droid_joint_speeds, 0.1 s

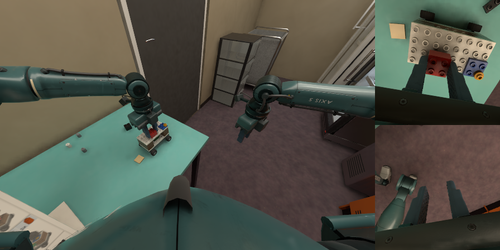R joints 95 58 -101 115 -90 83 23, 410 -242 113, 0 -1 -100, 56 -83 1, 30. L joints 102 33 -111 100 98 -74 -65, 460 127 108, 0 -1 -100, 78 -63 0, 31. Torso joints 291. Base. Head -3 46. Camera 110 -4 500, 70 -4 -72, -5 -100 0

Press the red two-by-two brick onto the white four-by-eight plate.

[0.00, -0.01, 0.00, -0.02, 0.00, 0.00, -0.01, 0.73, -0.07, -0.01, -0.02, -0.03, -0.05, 0.05, -0.01, 1.00, 0.000, 0.000, 0.000, 0.00, 0.00, 0.00]
